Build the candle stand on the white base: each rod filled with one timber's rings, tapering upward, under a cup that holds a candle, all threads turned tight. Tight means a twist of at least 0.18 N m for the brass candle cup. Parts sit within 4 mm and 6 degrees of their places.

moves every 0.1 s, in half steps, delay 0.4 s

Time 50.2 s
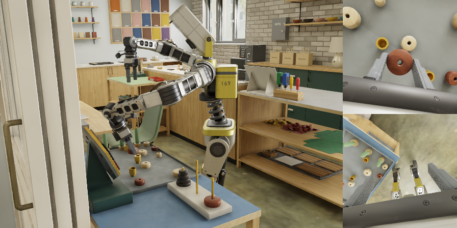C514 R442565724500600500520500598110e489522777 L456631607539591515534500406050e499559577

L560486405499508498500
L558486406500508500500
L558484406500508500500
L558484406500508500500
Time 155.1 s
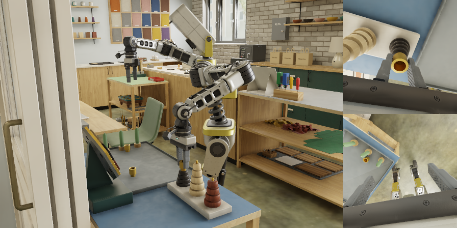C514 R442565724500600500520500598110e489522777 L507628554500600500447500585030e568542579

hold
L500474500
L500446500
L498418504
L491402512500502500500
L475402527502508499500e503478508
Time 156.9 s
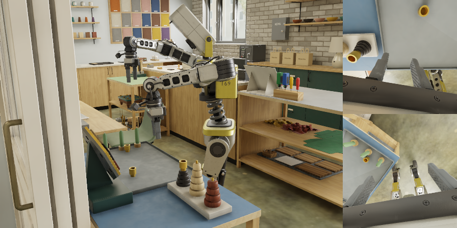C514 R442565724500600500520500598110e489522777 L479607584506600501477500597045e546538571

L435532586500520500500
L441532590500520500500
L445530592500520500500
L450524595500520503500e409538543
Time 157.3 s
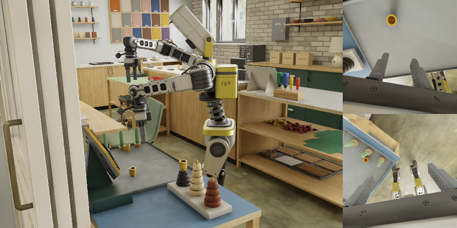C514 R442565724500600500520500598110e489522777 L464615601508600500494500600045e523547569

L454520600501518504500e416532548
L459516603501516504500e422532553
L467514607501514504500e427534560
L473510608501514507500
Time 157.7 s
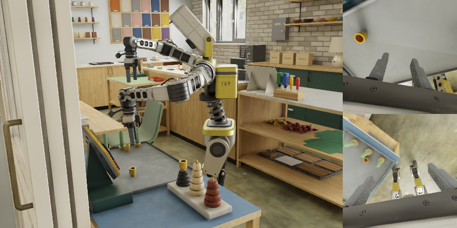C514 R442565724500600500520500598110e489523777 L450623623509600499511500599045e497560578

L475512608502514509500
L478526601503512508500
L481540589504510505500
L489548557502506503500
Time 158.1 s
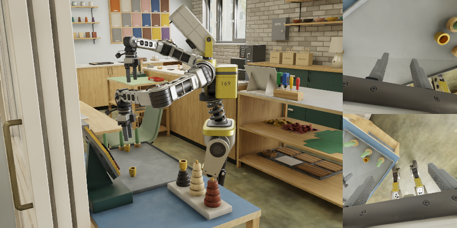C514 R442565724500600500520500598110e489522777 L443626643506600499522500598045e484565587

L494546525
L498530507
hold
hold
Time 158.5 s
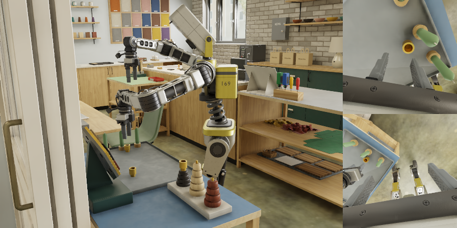C514 R442565724500600500520500598110e489523777 L438631665501600500531500595045e473572602

hold
L499520498
L499542498
L502546499
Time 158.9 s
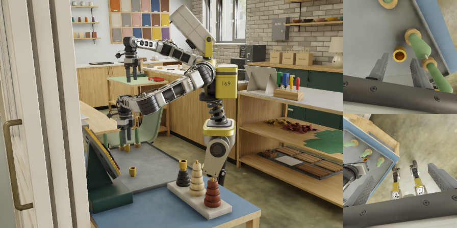C514 R442565724500600500520500598110e489523777 L438638668500600500531500595045e472575605

L500536500
L500522500
hold
hold
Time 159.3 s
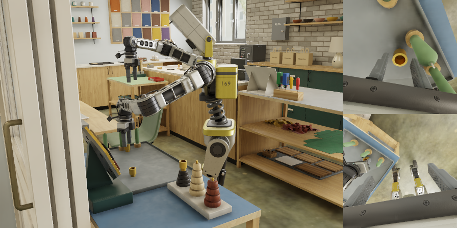C514 R442565724500600500520500598110e489523777 L437644668500600500531500595045e472577606

L500498500500500500478
hold
hold
hold
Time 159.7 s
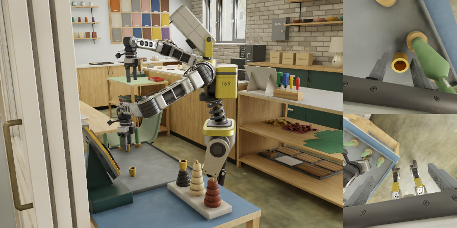C514 R442565724500600500520500598110e489523777 L437648668500600500531500595045e473579606

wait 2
L505478491500490500504
L511456479500476500500
L521446456500452500500
L533448436500430500500
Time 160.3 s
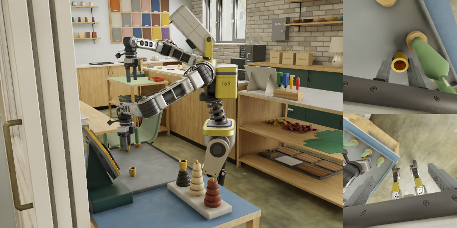C514 R442565724500600500520500598110e489523777 L437647668500600500531500595030e473579606

L539458424500420500500
L539466424499418498500
L539470424499416498500
L539470424499416498500e561458442
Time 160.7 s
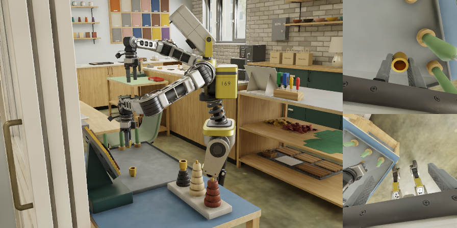C514 R442565724500600500520500598110e489523777 L442637659499600500498500600030e478574597

L539472424500418500500
L538472425500418500500
L538472425502416499500
L538470425502416499500
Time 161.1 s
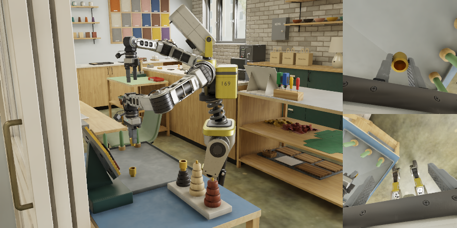C514 R442565724500600500520500598110e489522777 L450630642500600500440500580030e491567583

L539472424499418498500
L539470424499418498500
L539470424500416500500
L540472421500416500500e582452492
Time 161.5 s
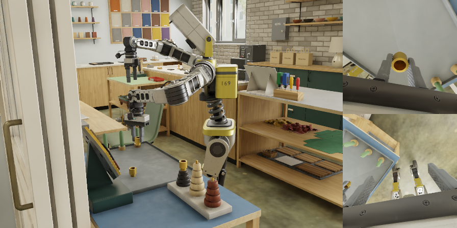C514 R442565724500600500520500598110e489522777 L458624626500600501405499530030e507557573

L542474421499418498500e586452496
L544472420500418500500e583454506
L549474416500418500500
L549474413500418500500
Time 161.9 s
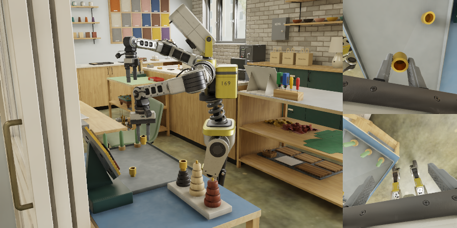C514 R442565724500600500520500598110e489522777 L466619611500600500403500476030e520547570

L552476411499418498500
L555476408499418498500
L558478409500420500500e568478525
L561480409500424500500
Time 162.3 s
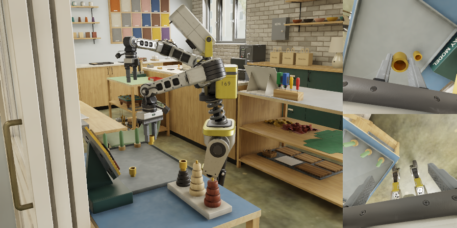C514 R442565724500600500520500598110e489523777 L475613593499600500435500424030e538537570

L563484408500428500500
L564486409500432500500
L565486411500434500500
L567488410499436498500
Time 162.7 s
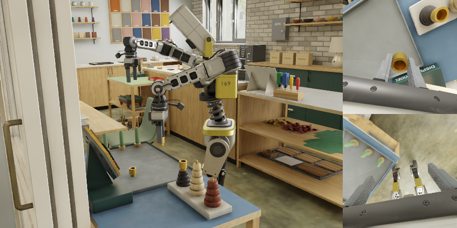C514 R442565724500600500520500598110e489522777 L487608573500600500490500400030e554530575

L567490410499438498500
L567490410499440498500
L565490411500440500500
L566490413500440500500
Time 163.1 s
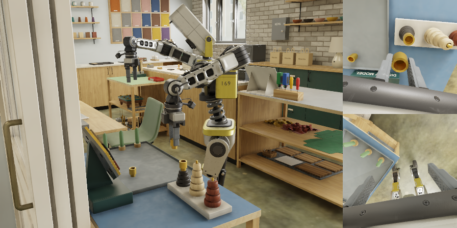C514 R442565724500600500520500598110e489522777 L501605553500600500541501409030e563527580

L568494411499440498500
L566502413499440498500
L556528423497448500500
L545554437497458500500
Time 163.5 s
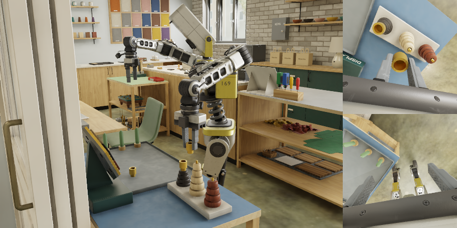C514 R442565724500600500520500598110e489522777 L515603534500600501577501437030e565527581

L526562462499476498500
L510552484500490500500
L502530499
hold
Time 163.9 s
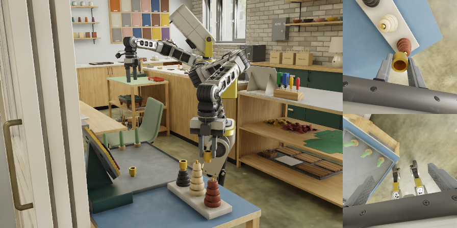C514 R442565724500600500520500598110e489522777 L528607516500600500596500473030e562531578

L498500501
hold
hold
L500504500
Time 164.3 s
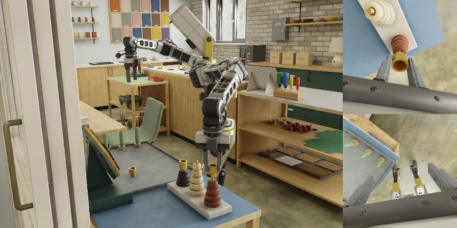C514 R442565724500600500520500598110e489522777 L531616513500600500598500481030e559538575

L500510500
L500514500
L500514500
L500510500
L500508500
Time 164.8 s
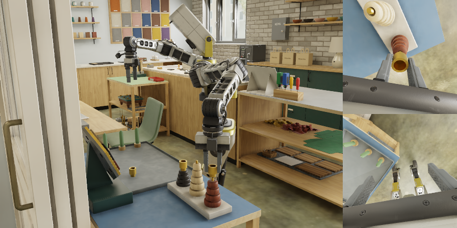C514 R442565724500600500520500598110e489522777 L531617513500600500598500481030e559538575

hold
hold
hold
L500504500500538500500
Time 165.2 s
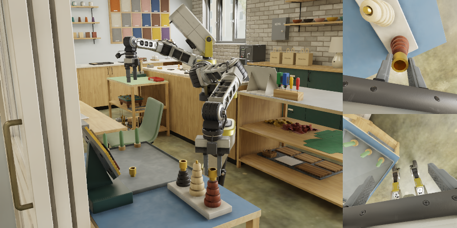C514 R442565724500600500520500598110e489522777 L531619513500600500598500481030e559540575

L500504500500578500500
L500504500500600500500
L500504500500608500500
L500504500500612500500
L500504500500614500500
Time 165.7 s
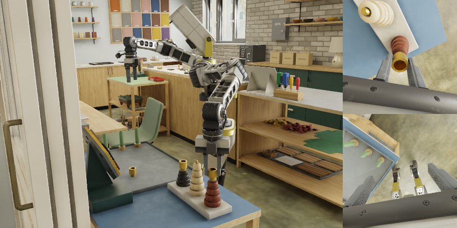C514 R442565724500600500520500598110e489522777 L531619513500600500596500471030e559540575

L500504500500614500500
L500504500500614500500
L500504500500614500500
L500504500500614500500
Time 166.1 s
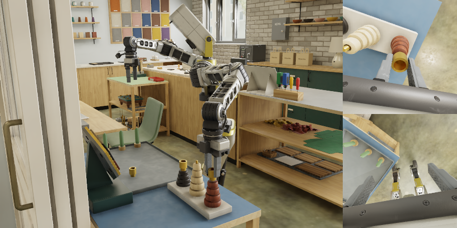C514 R442565724500600500520500598110e489522777 L531619513500600500539500408030e561544575

L499504498500614500500
L499504498500614500500
L499504498500614500500e500504500
L499504498500612500500
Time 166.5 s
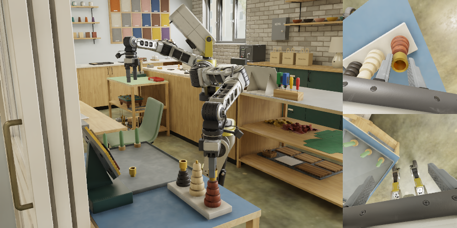C514 R442565724500600500520500598110e489522777 L531619513500600500467500405030e562546575

L499504498500606500500
L499504498500592500500
L499504498500556500500
L499504498500522500500
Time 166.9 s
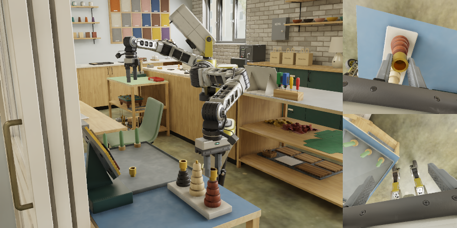C514 R442565724500600500520500598110e489522777 L531619513500600500408500461030e562548575

hold
hold
L499506498500496500510
L499506498500486500500
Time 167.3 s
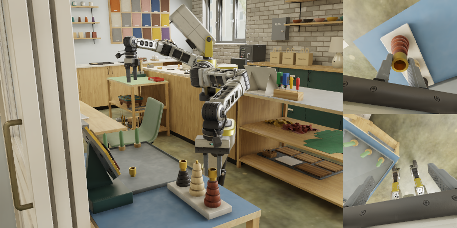C514 R442565724500600500520500598110e489522777 L531619513500600500403500523030e563549575

L500504500500456500500
L501498502500424500500
L501498502500402500500
L500500500500392500500
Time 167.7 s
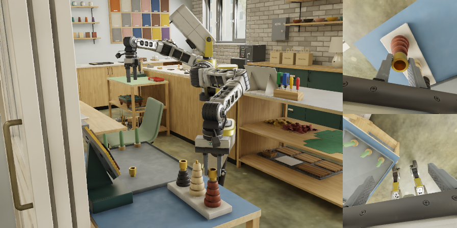C514 R442565724500600500520500598110e489522777 L531620513500600500403500523040e563549575

L499500498500388500500
L500498500500388500500e495488497
L500498500500388500500
L500500500500388500500
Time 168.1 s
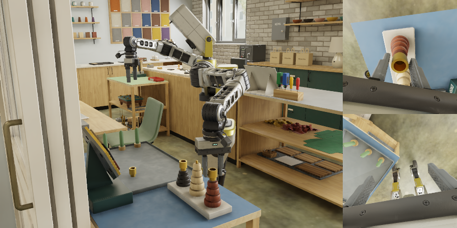C514 R442565724500600500520500598110e489522777 L531620513500600500404500473040e563549575

L500502500500388500500
L500500500500388500500e492488496
L500498500500388500500
L500498500500388500500
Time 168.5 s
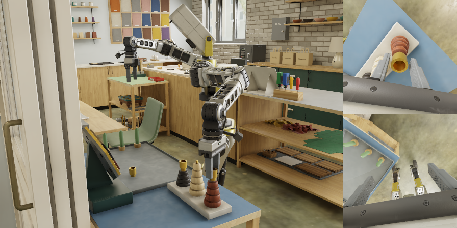C514 R442565724500600500520500598110e489522777 L531620513500600500455500411040e562546575

L500500500500388500500
L500500500500388500500
L500500500500388500500e493484501
L500500500500388500500
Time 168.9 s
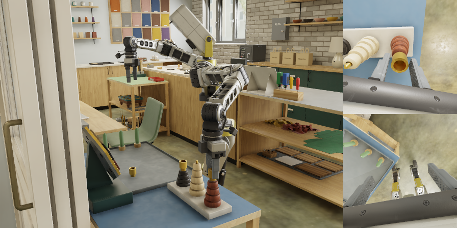C514 R442565724500600500520500598110e489523777 L531620513500600500545500411040e560543575

L500500500500388500500
L500500500500388500500
L500498500498388501500e489480499
L500498500498388501500
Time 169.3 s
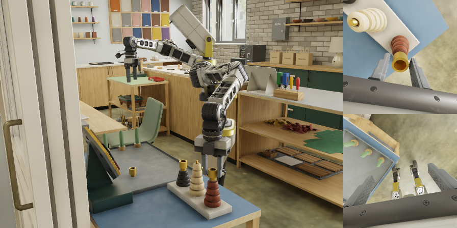C514 R442565724500600500520500598110e489522777 L531620513500600500593500463040e559541575

L501500502500388500500
L500500500501388502500
L500500500500388500500
L500500500500388500500
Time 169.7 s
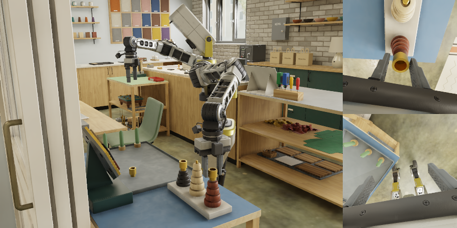C514 R442565724500600500520500598110e489523777 L531620513500600500590500544040e557538574

L500500500500388500500
L500498500500388500500
L500498500500396500500e478482497
L500500500500410500500
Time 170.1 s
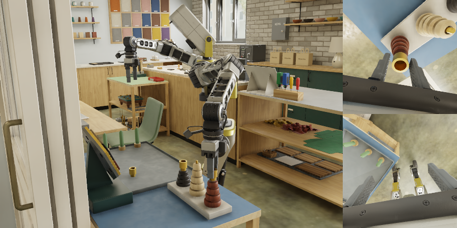C514 R442565724500600500520500598110e489523777 L531619513500600500527500596040e554535574

L500500500500444500500
hold
L500500500
hold
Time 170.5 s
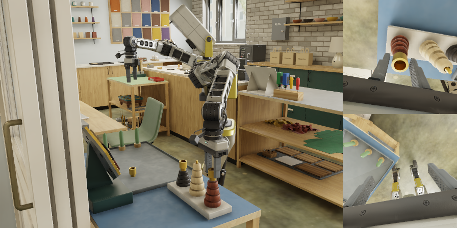C514 R442565724500600500520500598110e489522777 L531619513500600500449500586040e550532574

L500500500500500500484
L500500500500504500500
L500500500500512500500
L500500500500540500500
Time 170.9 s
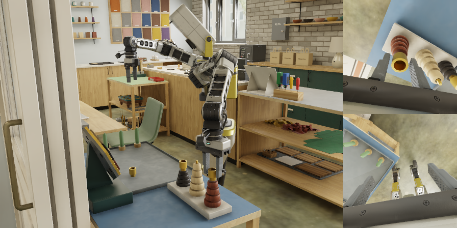C514 R442565724500600500520500598110e489522777 L531619513500600500429500571040e549531574

L500500500500570500500
L500500500500592500500
L500500500500606500500
L500502500500612500500
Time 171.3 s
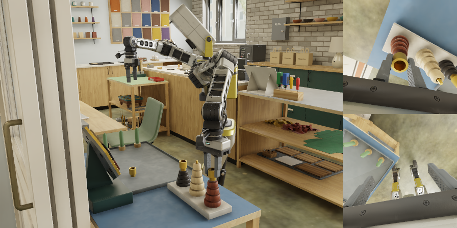C514 R442565724500600500520500598110e489522777 L531619513500600500432500574030e549531574

L500502500500612500500
L500502500500612500500
L502502499500612500500
L502502499500612500500
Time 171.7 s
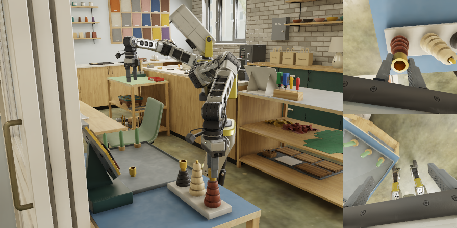C514 R442565724500600500520500598110e489522777 L531619513500600500489500599030e553533574

L500502497500612500500e507514499
L499502498500612500500
L499502498500612500500
L499502498500612500500
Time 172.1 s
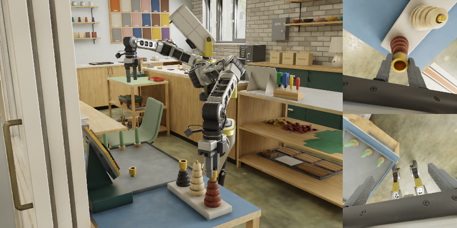C514 R442565724500600500520500598110e489522777 L531619513500600500567500575030e556537574

L499502498500612500500
L499502498500612500500
L499504498500612500500
L499504498500612500500
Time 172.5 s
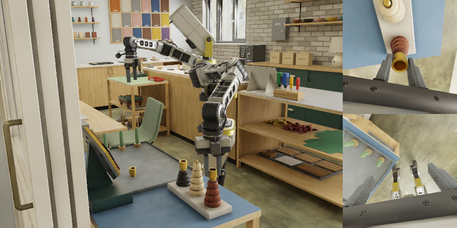C514 R442565724500600500520500598110e489523777 L531619513500600500600500501030e559540575

L499504498500612500500e503510500
L499504498500614500500
L499504498500614500500
L499504498500612500500
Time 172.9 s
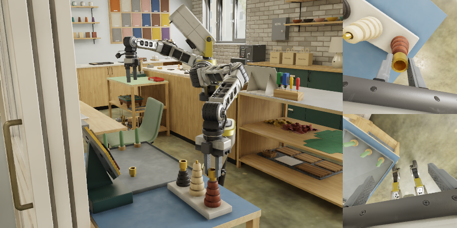C514 R442565724500600500520500598110e489522777 L531620513500600500568500427030e561543575

L499504498500612500500
L497504500500612500500
L497504500500612500500
L498504501500612500500
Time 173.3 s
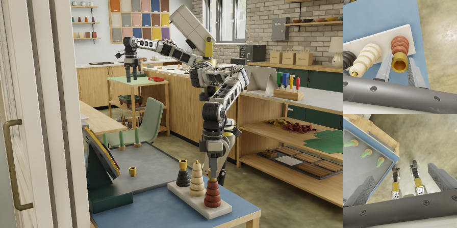C514 R442565724500600500520500598110e489523777 L531620513500600500491500400030e562546575

L498504501500610500500
L500504500500602500500
L500506500500584500500e499502498
L500506500500550500500
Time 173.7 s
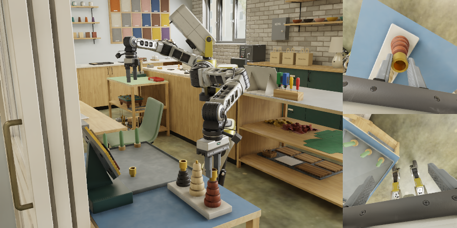C514 R442565724500600500520500598110e489523777 L531620513500600500420500439030e563548575

hold
hold
L500504500500500500500
L500504500500500500510
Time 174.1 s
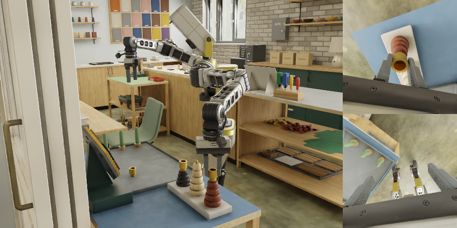C514 R442565724500600500520500598110e489522777 L531620513500600500400500508030e563550575

L500504500500496500500
L498504501500486500500
L498500501500454500500
L500498500500422500500
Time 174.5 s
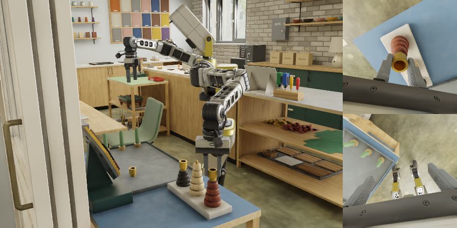C514 R442565724500600500520500598110e489522777 L531620513500600500401500517030e563549575

L500500500500402500500
L500500500500392500500
L500500500500388500500
L500500500500388500500
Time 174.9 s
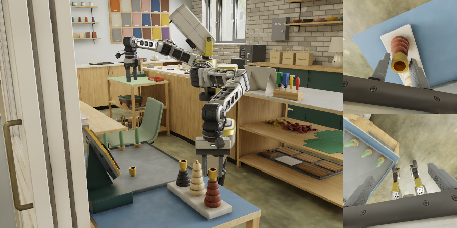C514 R442565724500600500520500598110e489522777 L531620513500600500400500501040e563549575

L500500500500388500500e494484499
L500498500500388500500
L500498500500388500500
L498500501501388502500
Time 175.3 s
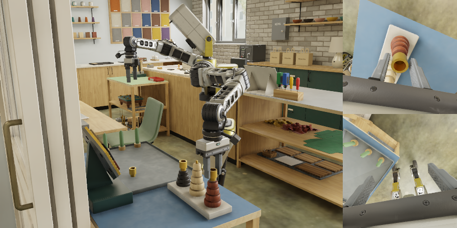C514 R442565724500600500520500598110e489522777 L531620513500600500428500431040e562548575

L500500500500388500500
L500500500500388500500
L500500500500388500500
L500500500500388500500
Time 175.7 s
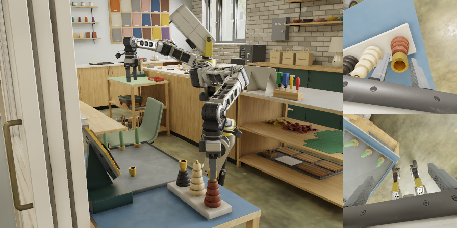C514 R442565724500600500520500598110e489522777 L531620513500600500502500400040e561545575

L500498500500388500500e490484497
L500498500500388500500
L500500500500388500500
L500500500500386500500
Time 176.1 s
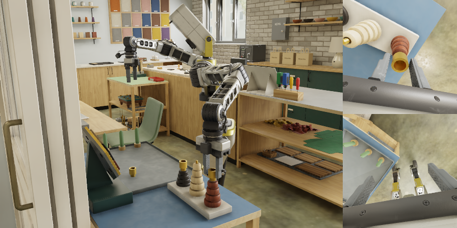C514 R442565724500600500520500598110e489522777 L531620513500600500576500435040e560543575

L500500500500386500500e487480500
L500498500500390500500
L500498500500396500500
L500500500500408500500
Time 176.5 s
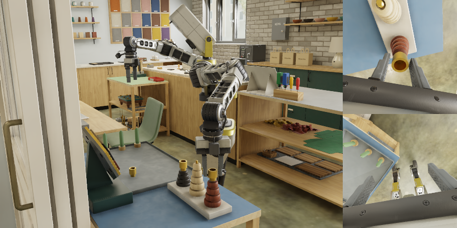C514 R442565724500600500520500598110e489522777 L531620513500600500599500512040e558540575

L500500500498444501500
L500500500498480501500
L500500500
hold
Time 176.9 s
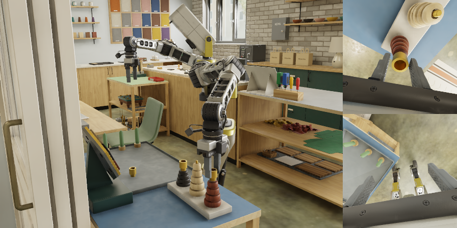C514 R442565724500600500520500598110e489522777 L531619513500600500559500581040e556536574

L500500500502502499484
L500500500500504500500
L500500500500514500500
L499500498500550500500
